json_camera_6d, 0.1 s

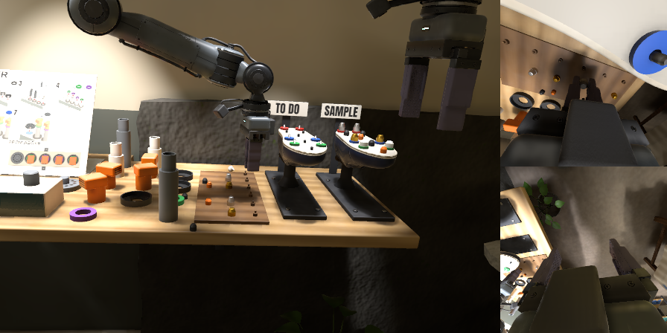R 240 -71 522, -6 96 27, 8 28 -96, 94. L 4 -4 946, -6 96 27, 25 28 -93, 17. Base. Camera 345, 6 -96 -27
{"right": {"position": [0.240, -0.071, 0.522], "rotation": [0.995, 0.039, 0.096, 0.081, 0.278, -0.957], "gripper": 0.094}, "left": {"position": [0.004, -0.004, 0.946], "rotation": [0.967, -0.011, 0.253, 0.246, 0.279, -0.928], "gripper": 0.017}, "base": [0.000, 0.000, 0.000]}

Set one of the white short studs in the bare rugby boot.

{"right": {"position": [0.240, -0.071, 0.522], "rotation": [0.995, 0.038, 0.096, 0.081, 0.279, -0.957], "gripper": 0.094}, "left": {"position": [0.013, -0.020, 0.934], "rotation": [0.810, -0.114, 0.576, 0.584, 0.257, -0.770], "gripper": 0.010}, "base": [0.000, 0.000, 0.000]}
